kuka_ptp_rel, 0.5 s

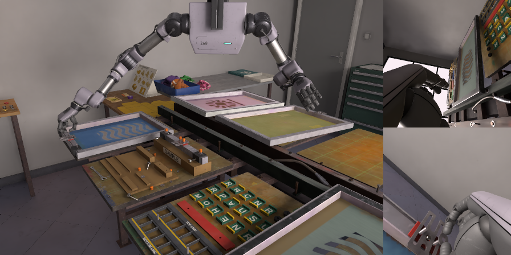R joints -22 54 61 23 -24 55, 268 -784 58, -4 -10 -99, 66 -75 5, 4, tips 15 31 109, 22 57 109, 5 45 64, -12 42 57, -28 39 52. L joints -24 35 132 -11 -51 4, 427 413 282, 42 53 -74, -90 36 -26, 96, tips 15 12 123, 26 -105 124, 5 -106 125, -16 -106 122, -40 -102 103. Torso joints 707. Base. Camera 1685 23 668, -93 -9 -36, -9 100 0

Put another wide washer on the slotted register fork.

R: PTP_REL {A1 2.40, A2 -1.38, A3 -2.20, A4 1.81, A5 0.22, A6 -4.00}
R: GRIP(0.0)
R: SET_index({index_x -0.1, index_y 1.0, index_z 0.8})
L: PTP_REL {A1 -0.01, A2 0.09, A3 0.00, A4 0.01, A5 0.00, A6 0.08}
